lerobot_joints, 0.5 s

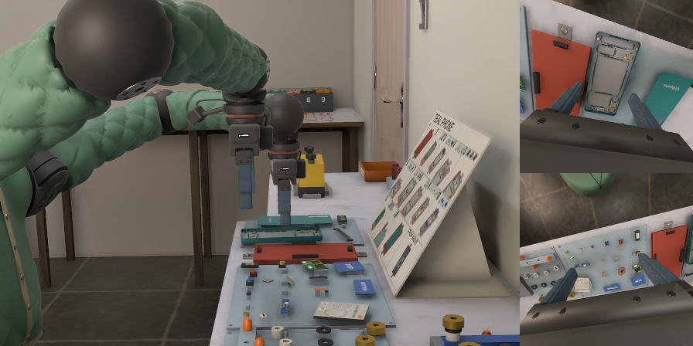R joints 120 16 -96 113 -63 82 -98, 546 148 993, 0 0 -100, -20 98 0, 110. L joints 140 81 -130 128 100 -93 59, 546 453 884, 0 0 -100, -25 97 0, 84. Torso joints 449. Camera 856 -1072 1269, -23 96 -19, 97 23 -3
{"right_j1.pos": 120.1, "right_j2.pos": 15.8, "right_j3.pos": -96.0, "right_j4.pos": 112.6, "right_j5.pos": -62.8, "right_j6.pos": 81.7, "right_j7.pos": -98.4, "right_grip.pos": 100, "left_j1.pos": 139.6, "left_j2.pos": 81.4, "left_j3.pos": -130.3, "left_j4.pos": 128.4, "left_j5.pos": 100.2, "left_j6.pos": -93.1, "left_j7.pos": 59.2, "left_grip.pos": 76, "t1.pos": 448.9}

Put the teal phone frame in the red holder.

{"right_j1.pos": 120.1, "right_j2.pos": 15.8, "right_j3.pos": -96.0, "right_j4.pos": 112.6, "right_j5.pos": -62.7, "right_j6.pos": 81.7, "right_j7.pos": -98.4, "right_grip.pos": 100, "left_j1.pos": 138.9, "left_j2.pos": 81.9, "left_j3.pos": -130.4, "left_j4.pos": 129.0, "left_j5.pos": 99.4, "left_j6.pos": -92.7, "left_j7.pos": 59.4, "left_grip.pos": 76, "t1.pos": 448.8}
